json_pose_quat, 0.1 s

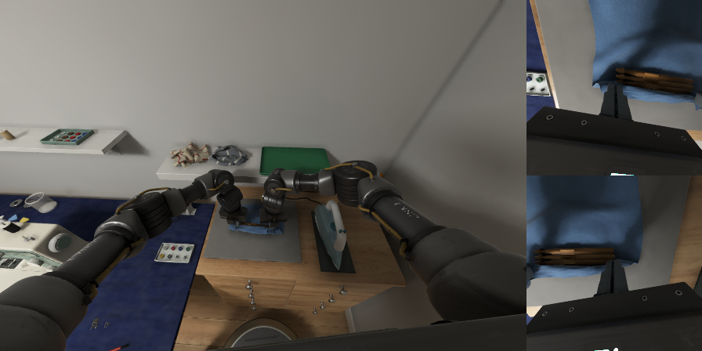R 525 -82 923, 5 0 -100, -1 -100 0, 2. L 550 77 923, 5 -2 -100, -28 -96 0, 2. Base. Head -5 45. Camera 132 -7 1645, 70 -6 -71, -9 -100 0
{"right": {"position": [0.525, -0.082, 0.923], "rotation": [0.000, 1.000, -0.004, 0.027], "gripper": 0.002}, "left": {"position": [0.550, 0.077, 0.923], "rotation": [0.004, 0.989, -0.143, 0.027], "gripper": 0.002}, "base": [0.000, 0.000, 0.000], "head": [-0.087, 0.787]}

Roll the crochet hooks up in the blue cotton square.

{"right": {"position": [0.529, -0.082, 0.921], "rotation": [0.000, 1.000, -0.004, 0.018], "gripper": 0.003}, "left": {"position": [0.555, 0.076, 0.921], "rotation": [0.002, 0.990, -0.143, 0.017], "gripper": 0.003}}
